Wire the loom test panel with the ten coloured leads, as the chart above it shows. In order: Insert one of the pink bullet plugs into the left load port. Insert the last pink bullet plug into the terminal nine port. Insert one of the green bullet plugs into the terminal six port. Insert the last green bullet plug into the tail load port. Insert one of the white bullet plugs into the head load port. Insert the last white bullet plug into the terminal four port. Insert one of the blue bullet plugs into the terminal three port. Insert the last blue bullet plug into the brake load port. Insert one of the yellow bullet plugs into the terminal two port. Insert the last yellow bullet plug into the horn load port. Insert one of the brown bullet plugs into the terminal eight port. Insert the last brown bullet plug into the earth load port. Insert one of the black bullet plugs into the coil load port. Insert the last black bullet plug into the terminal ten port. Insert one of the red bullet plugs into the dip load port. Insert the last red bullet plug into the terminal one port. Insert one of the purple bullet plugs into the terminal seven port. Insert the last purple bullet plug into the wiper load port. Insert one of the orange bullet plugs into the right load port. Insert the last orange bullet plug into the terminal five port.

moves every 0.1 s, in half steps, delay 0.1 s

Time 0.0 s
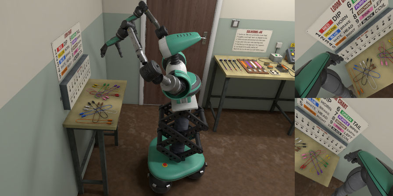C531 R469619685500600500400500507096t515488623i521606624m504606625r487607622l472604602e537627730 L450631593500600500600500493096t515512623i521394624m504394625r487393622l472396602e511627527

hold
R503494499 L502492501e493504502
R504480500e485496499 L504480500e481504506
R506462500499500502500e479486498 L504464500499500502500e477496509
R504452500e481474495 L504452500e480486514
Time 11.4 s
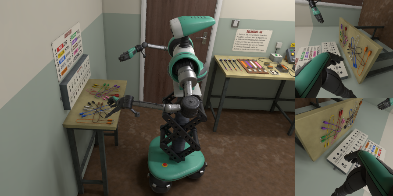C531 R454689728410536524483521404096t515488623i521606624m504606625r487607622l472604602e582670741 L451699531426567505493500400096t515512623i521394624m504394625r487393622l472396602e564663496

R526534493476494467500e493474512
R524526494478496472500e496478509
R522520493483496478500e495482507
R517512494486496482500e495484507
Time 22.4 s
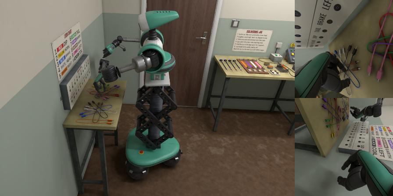C531 R407699757426567503496500400010t515529624i515565626m506544574r490540566l478539560e524663781 L422719629543582462583480552010t515471624i515436626m506456574r490460566l478461560e445654579

L512528541476460506500e485482601
L510530536480466503500e495498592
L508534529485472501500e502512574
L507540522489480500500e505522553
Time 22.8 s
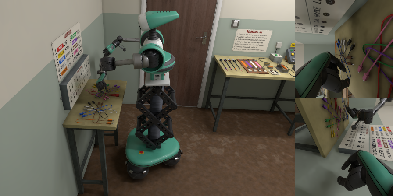C531 R407699757426567503496500400010t515529624i515565626m506544574r490540566l478539560e524662781 L425725637550577461564496576010t515471624i515436626m506456574r490460566l478461560e440649601

L504538512496488500500e506524534
L503534503
L500520500
L501508498500500500500
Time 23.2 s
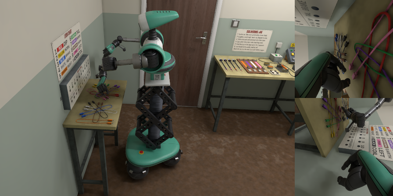C531 R407699757426567503496500400010t515529624i515565626m506544574r490540566l478539560e524663781 L427733641554575463556500583010t515471624i515436626m506456574r490460566l478461560e442654610

hold
hold
L500510511500504500500
L499518519500506500500
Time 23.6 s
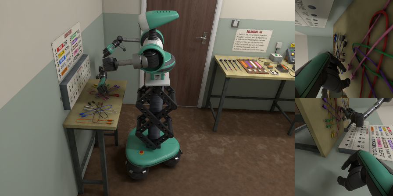C531 R407699757426567503496500400010t515529624i515565626m506544574r490540566l478539560e524663781 L427734641554575463556500583010t515471624i515436626m506456574r490460566l478461560e442655610

L501522515500506500500e508526514
L500518504e506528500
L501514498e505522498
L499510497e504514500
